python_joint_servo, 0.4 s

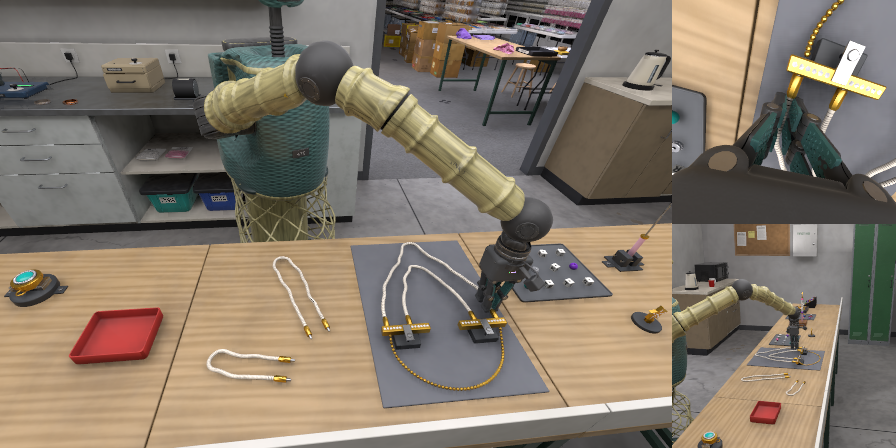R joints 118 -15 30 60 -25 -60 -118, 877 182 38, 2 -2 -100, -38 -92 1, 7. Torso joints 545. Base. Camera 1123 -373 625, -69 39 -61, 47 88 2
arm.servo_j([2.055, -0.255, 0.518, 1.054, -0.430, -1.049, -2.061])
arm.gripper.move(0.007)
torso.move(0.545)
base.move(0.000, 0.000, 0.000)

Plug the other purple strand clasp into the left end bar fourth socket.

arm.servo_j([2.076, -0.257, 0.514, 1.090, -0.440, -1.014, -2.045])
arm.gripper.move(0.000)
base.move(0.000, 0.000, -0.002)
